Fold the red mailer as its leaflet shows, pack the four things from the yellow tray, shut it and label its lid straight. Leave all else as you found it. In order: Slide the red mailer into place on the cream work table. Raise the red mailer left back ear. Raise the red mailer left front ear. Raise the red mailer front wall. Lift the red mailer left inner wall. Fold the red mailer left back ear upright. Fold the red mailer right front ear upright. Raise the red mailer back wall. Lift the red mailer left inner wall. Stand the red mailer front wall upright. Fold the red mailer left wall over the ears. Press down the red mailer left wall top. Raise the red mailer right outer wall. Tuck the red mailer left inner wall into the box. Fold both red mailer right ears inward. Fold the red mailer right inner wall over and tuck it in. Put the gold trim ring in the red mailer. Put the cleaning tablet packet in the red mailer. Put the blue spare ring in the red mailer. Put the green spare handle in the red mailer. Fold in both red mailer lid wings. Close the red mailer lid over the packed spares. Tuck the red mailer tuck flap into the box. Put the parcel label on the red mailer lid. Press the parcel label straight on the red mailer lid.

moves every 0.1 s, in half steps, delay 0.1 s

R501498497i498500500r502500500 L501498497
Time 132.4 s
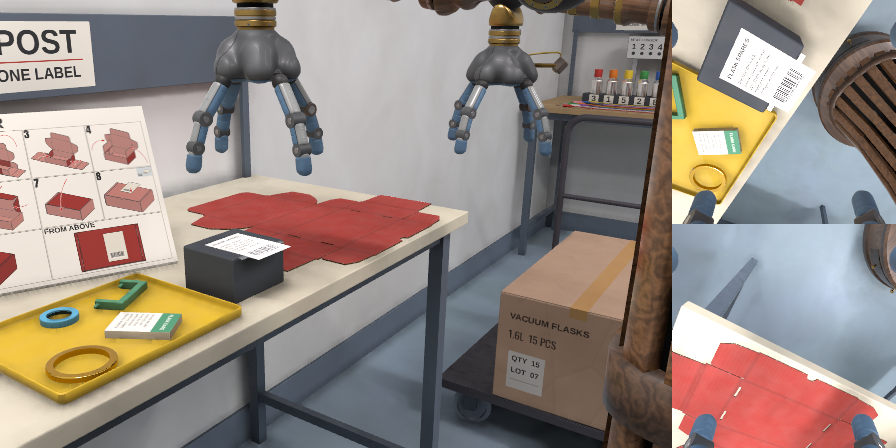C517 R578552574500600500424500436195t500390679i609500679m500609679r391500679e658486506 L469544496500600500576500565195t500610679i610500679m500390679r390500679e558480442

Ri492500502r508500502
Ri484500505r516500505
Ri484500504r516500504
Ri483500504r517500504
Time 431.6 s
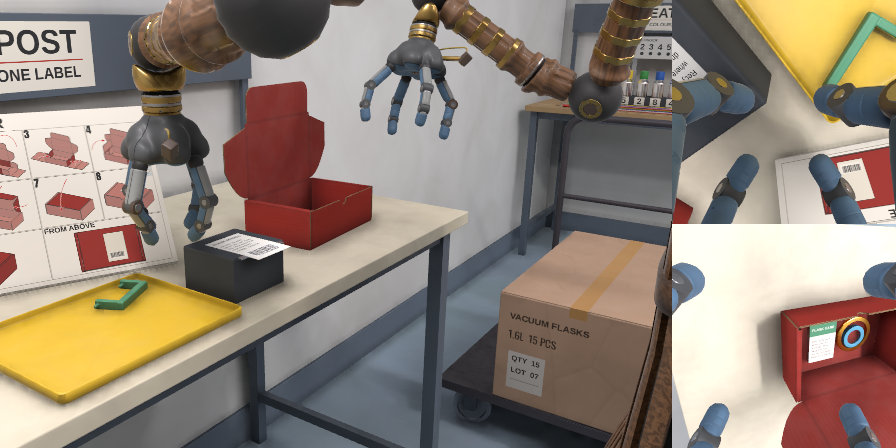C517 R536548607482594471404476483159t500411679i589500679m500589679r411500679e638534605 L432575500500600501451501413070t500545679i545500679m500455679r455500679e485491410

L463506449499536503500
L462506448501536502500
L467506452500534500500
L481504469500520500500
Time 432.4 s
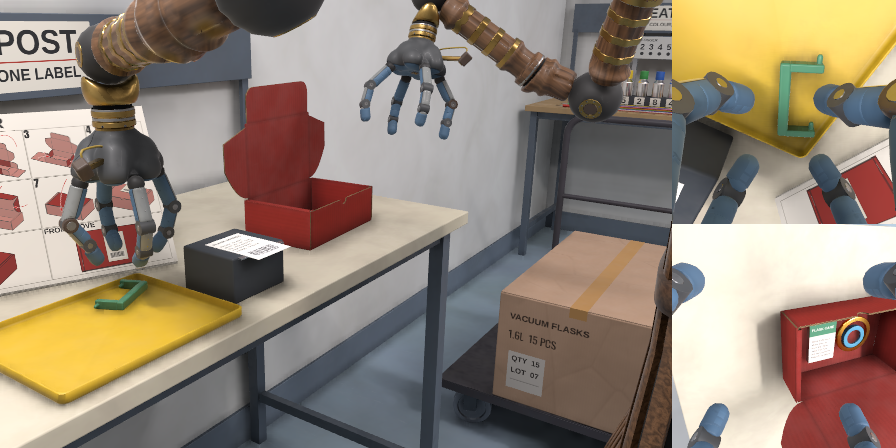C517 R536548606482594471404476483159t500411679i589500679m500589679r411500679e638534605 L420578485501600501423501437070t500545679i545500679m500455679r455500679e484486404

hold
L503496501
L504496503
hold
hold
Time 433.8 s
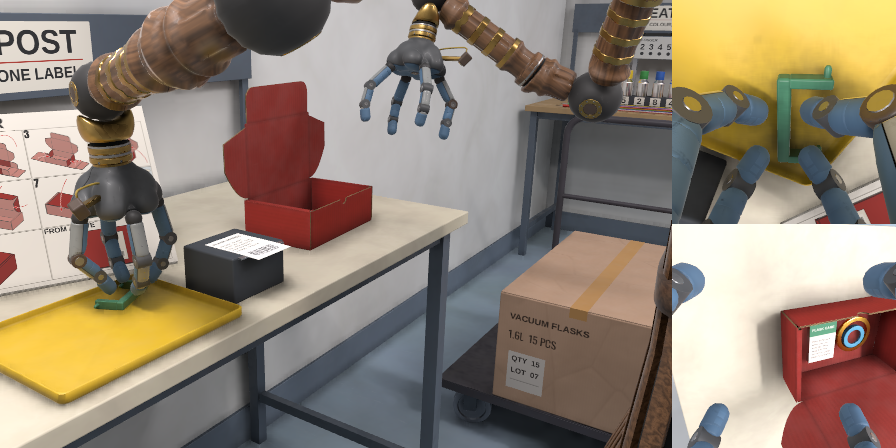C517 R536548607482594471404476483159t500411679i589500679m500589679r411500679e638534605 L420591485505600503420506440041t500531678i530500678m500470678r469500678e485491409

L503512501t500497499i496500498m500504498r504500498
L503512501t500501501i501500501m500499501r499500501
Lt500499500i498500500m500502500r502500500
L502500499t500497499i496500499m500504499r504500499
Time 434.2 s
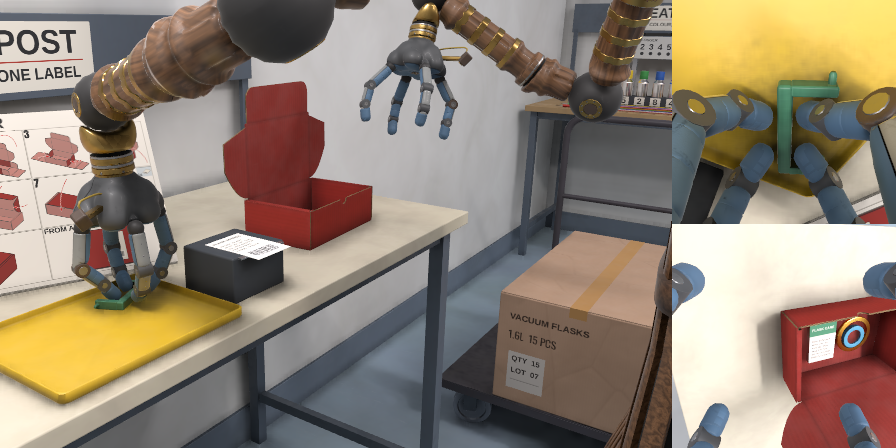C517 R536548607482594471404476483159t500411679i589500679m500589679r411500679e638534605 L420595485505600503420505440033t500527677i526500677m500474677r474500677e486492410

Lt500501501i501500501m500499501r499500501
Lt500499499i498500499m500502499r502500499
Lt500501502i501500502m500499502r498500502
Lt500497501i498500501m500502501r502500501
Li498500501
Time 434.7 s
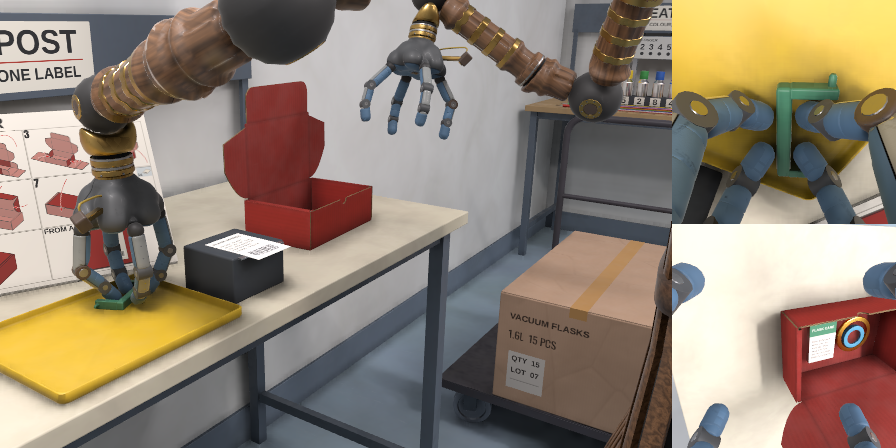C517 R536548607482594471404476483159t500411679i589500679m500589679r411500679e638534605 L420595485504600503420505440031t500526678i525500677m500475677r475500677e486493410

Lt500496500i496500500m500504500r504500500
Lt500495500i496500500m500504500r504500500
Li496500500m500504500r504500500
Lt500496500i495500500m500505500r504500500
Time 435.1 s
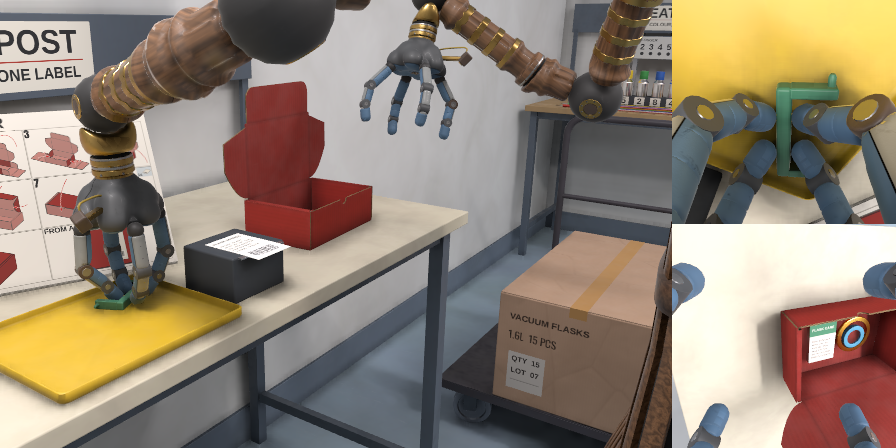C517 R536548607482594471404476483159t500411679i589500679m500589679r411500679e638534605 L420595485504600503420505440024t500522679i522500679m500478679r478500679e486493410

Lt500501500i501500500m500505500r505500500
Lt500497499i496500498m500504498r504500498
Lt500491495i487501493m499512493r512500493
Lt500485492i479501488m499518488r518499488
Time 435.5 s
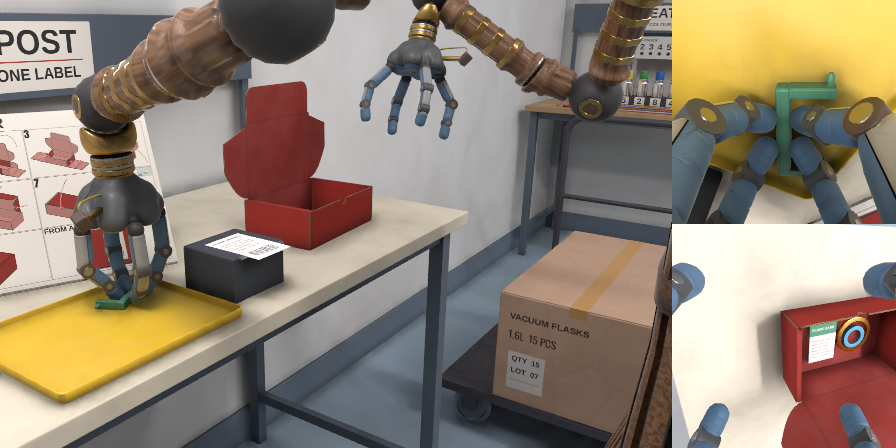C517 R536548607482594471404476483159t500411679i589500679m500589679r411500679e638534605 L420595485504600503420505440019t500520679i521500679m501481679r481501679e486492410

L503498501t500486491i479501487m499520487r519499488
Li482504489m497517489r516496490
Lt500489494i484508491m495515491r513493493
Li484509491
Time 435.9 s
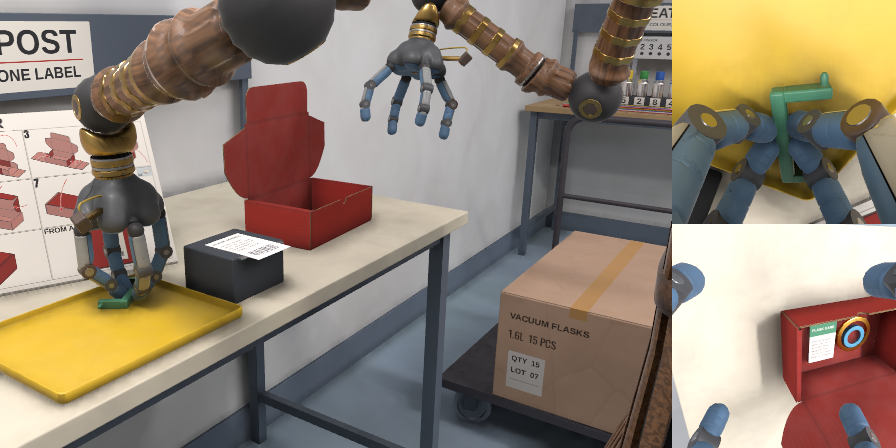C517 R536548607482594471404476483159t500411679i589500679m500589679r411500679e638534605 L420595485504600503420505440011t500516676i516495676m503485676r486504675e486493410

Li484510490r512492493
hold
Li484511491m494515492r512490493
L503492501
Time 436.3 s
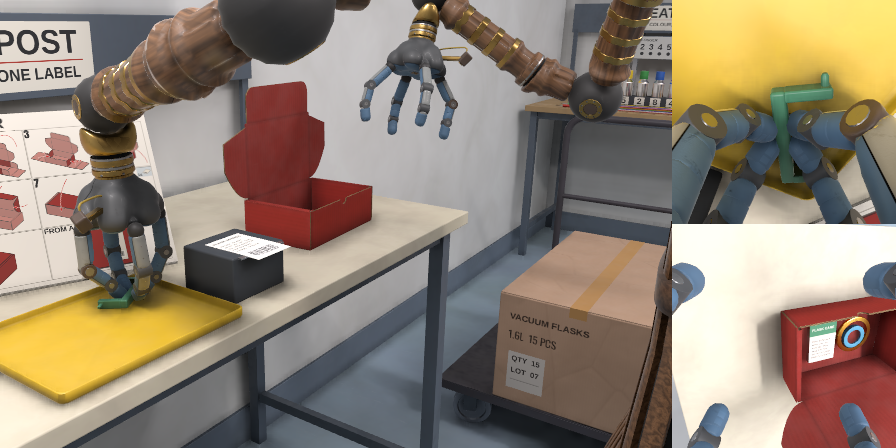C517 R536548607482594471404476483159t500411679i589500679m500589679r411500679e638534605 L420595485504600503420505440011t500516677i516496676m503485676r486504675e486493410

L503472501i484513491m493515492r512489493
L502446499
L502422499t501488493i483514490m493515491r513488493e486464483
L504412500
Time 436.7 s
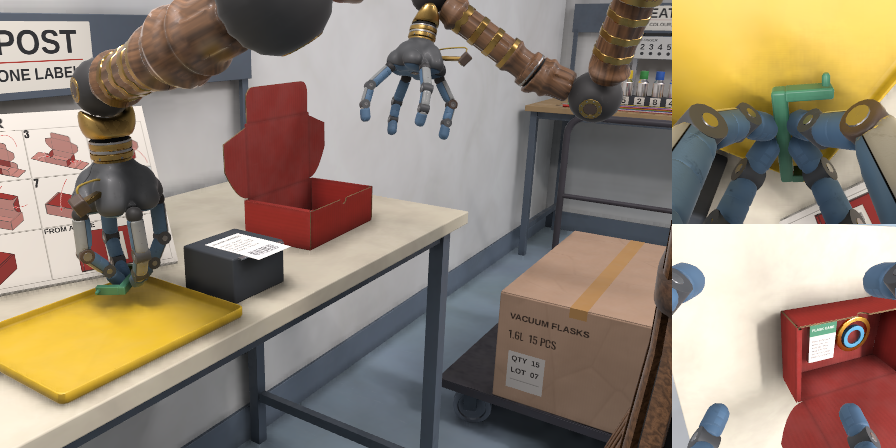C517 R536548607482594471404476483159t500411679i589500679m500589679r411500679e638534605 L420587485504600503420505440012t500516677i516496677m503485676r486504676e485490408

L503440501t501488493i483515489m492515491r513487492
hold
L503498501
Lt501488493m491515491r512486492
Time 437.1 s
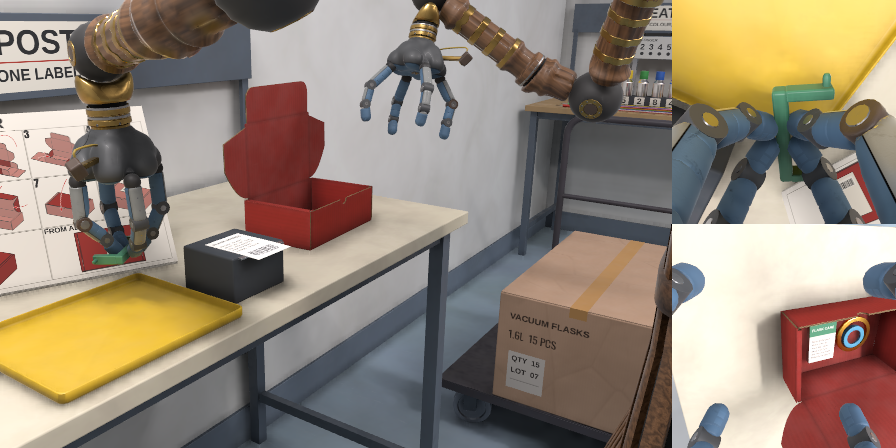C517 R537548607482594471404476483159t500411679i589500679m500589679r411500679e638534605 L420577485504600503420505440012t500516677i516497677m503485676r486504676e484485405

L505494504500498500500
L516470525500486500500
L530450547498472501500
L539456556498464501500
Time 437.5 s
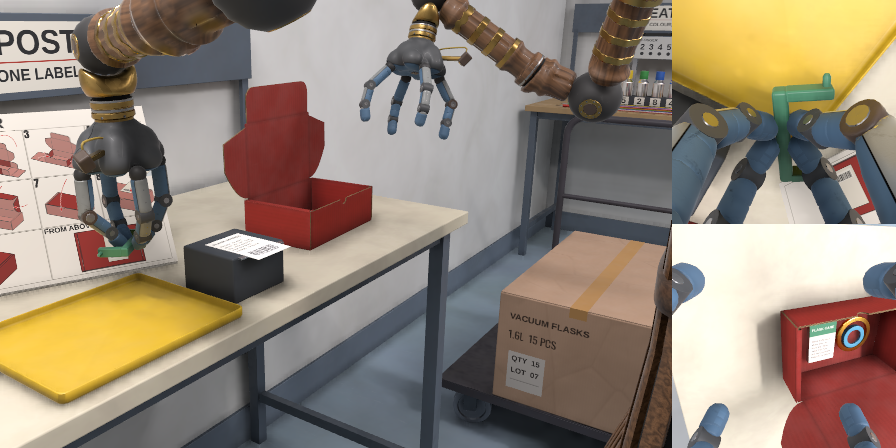C517 R536548606482594471404476483159t500411679i589500679m500589679r411500679e638534605 L422573489504600503425505434012t500516677i516497677m503485676r486504676e483485405

L541474555498462501500t501488493m490515491r513485492e493506524
L543490550497464499500t501488493m489515491
L542496548497464499500t501488493
L542498548498464501500t501488493
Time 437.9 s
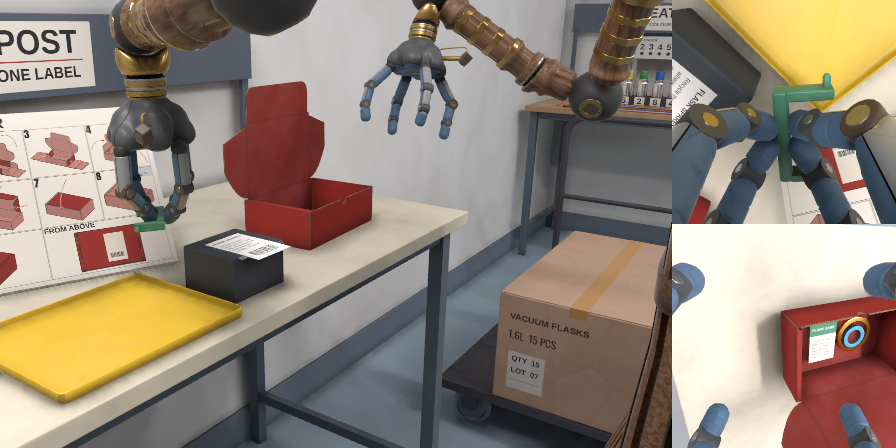C517 R537548607482594471404476483159t500411679i589500679m500589679r411500679e638534605 L431569500503600502446503416012t500516677i516496677m503485676r486503676e483486409

L542498548500464500500t501488493
L542498548500464500500t501488493m488515491
L542498548498464501500t502488493e498520533
L542498548498464501500t502488493e497518536
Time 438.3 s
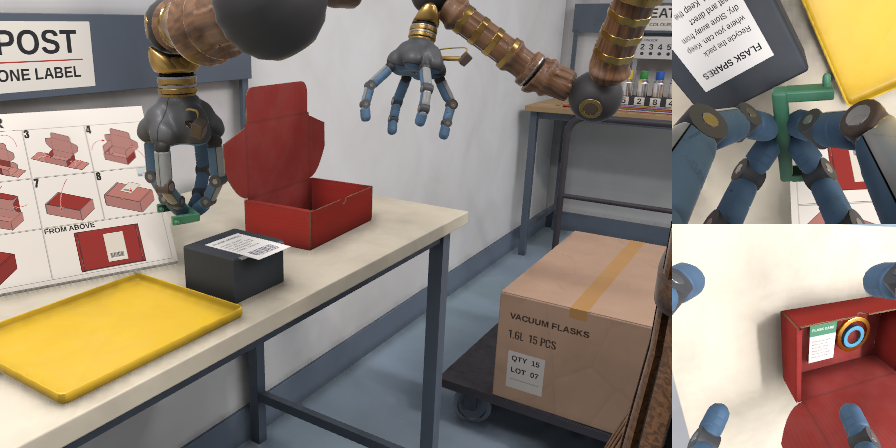C517 R536548607482594471404476483159t500411679i589500679m500589679r411500679e638534605 L439569511502600502472503404012t500516677i516496677m503485677r485503676e484492414

L544498547498466501500t502488492
L542498548498464501500t502488492m488515490
L543496550498464501500t502488492m487515490
L547498552498464501500t502488493
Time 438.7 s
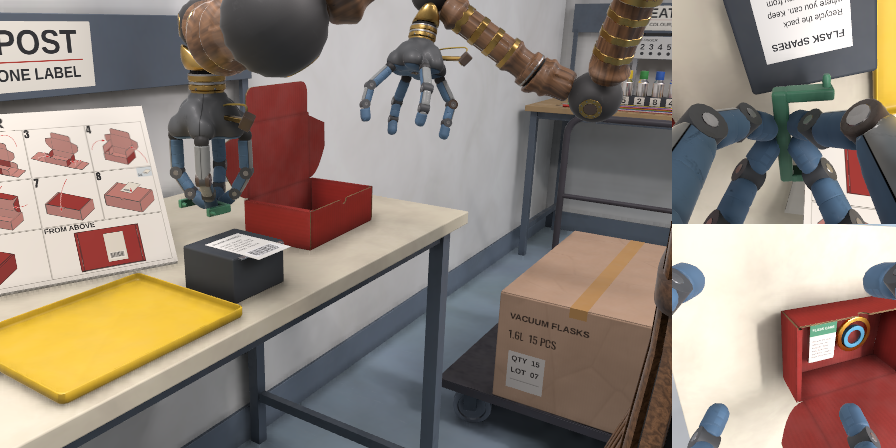C517 R536548607482594471404476483159t500411679i589500679m500589679r411500679e638534605 L448569521500600501499501400012t500516677i516496677m502485676r485503676e484496421

L548498558498466501500t502488493e501520552
L553498572500474500500t502488493e496516564
L557498583500484500500t502488493e494512574
L559500588t502488493e496508580
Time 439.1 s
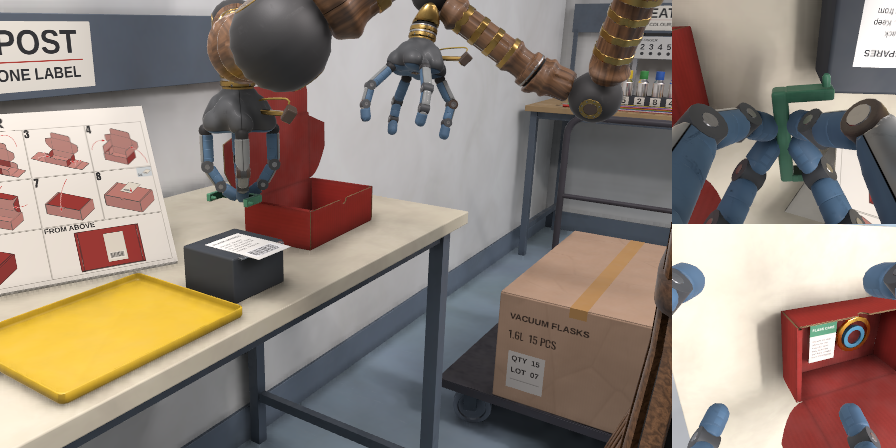C517 R537548607482594471404476483159t500411679i589500679m500589679r411500679e638534606 L459568535500600500521500402012t500516677i516496676m502485676r485503676e484501432

L558498589t502488493e497504582
L555498589t502487493e497502583
L555498589t502487493e500500584
L554498587t502487493e503498585
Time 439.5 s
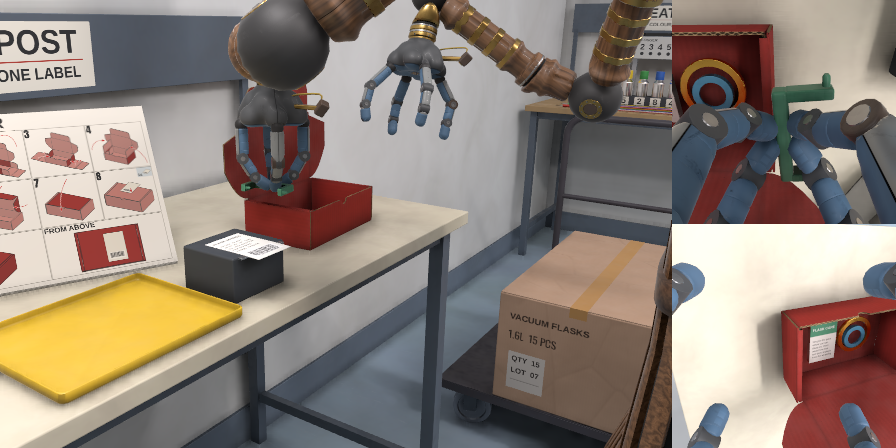C517 R537548607482594471404476483159t500411679i589500679m500589679r411500679e638534605 L471568555500600499522499403012t500516677i516496676m502484676r485503676e484502450

L556500586t502487492m487515490e506496586
L555498589t502487492e509494588
L555498589t502487492e512490589
L554500587t502487492e516490589
